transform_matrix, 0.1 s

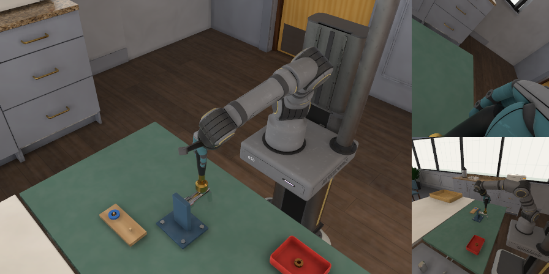R 443 -11 221, 0 0 -100, -52 -86 0, 25, tips 14 19 105, 21 57 106, 6 57 105. Base. Camera 943 516 899, -54 -55 -64, -72 70 0
matrix: 0.855 -0.518 -0.002 0.443 -0.518 -0.855 -0.001 -0.011 -0.002 0.002 -1.000 0.221; gripper: 0.025; thumb: 0.014 0.019 0.105; index: 0.021 0.057 0.106; middle: 0.006 0.057 0.105
base: 0.000 0.000 0.000

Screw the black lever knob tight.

matrix: 1.000 -0.013 -0.002 0.443 -0.013 -1.000 -0.003 -0.011 -0.002 0.003 -1.000 0.222; gripper: 0.030; thumb: 0.014 0.016 0.105; index: 0.021 0.062 0.106; middle: 0.006 0.061 0.105
